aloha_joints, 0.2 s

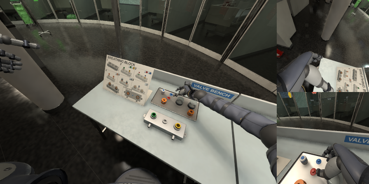R joints 60 42 -82 72 45 -23 88, 702 -219 75, 24 58 -77, 92 -39 0, 29, tips 15 16 125, 15 77 125, 6 43 74, -9 40 66, -21 39 59. L joints 36 112 4 128 96 -92 149, 392 409 509, 71 -27 -65, 6 -90 43, 96, tips 15 12 123, 21 -106 124, 4 -106 125, -13 -107 122, -28 -104 102. Torso joints 769. Base. Camera 128 9 661, 68 8 -73, 12 -99 0
[0.621, 1.963, 0.063, 2.233, 1.667, -1.604, 2.596, 1.00, 0.015, 0.012, 0.123, 0.021, -0.106, 0.124, 0.004, -0.106, 0.125, -0.013, -0.107, 0.122, -0.028, -0.104, 0.102, 1.039, 0.741, -1.426, 1.249, 0.780, -0.394, 1.529, 0.30, 0.015, 0.016, 0.125, 0.015, 0.077, 0.125, 0.006, 0.043, 0.074, -0.009, 0.040, 0.066, -0.021, 0.039, 0.059, 0.769, 0.000, 0.000, 0.000]

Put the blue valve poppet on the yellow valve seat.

[0.622, 1.963, 0.062, 2.233, 1.666, -1.604, 2.595, 1.00, 0.015, 0.012, 0.123, 0.021, -0.106, 0.124, 0.004, -0.106, 0.125, -0.013, -0.107, 0.122, -0.028, -0.104, 0.102, 1.053, 0.631, -1.470, 1.069, 0.865, -0.324, 1.449, 0.20, 0.015, 0.019, 0.125, 0.015, 0.074, 0.125, 0.006, 0.043, 0.074, -0.010, 0.040, 0.065, -0.021, 0.039, 0.060, 0.769, 0.000, 0.000, 0.000]
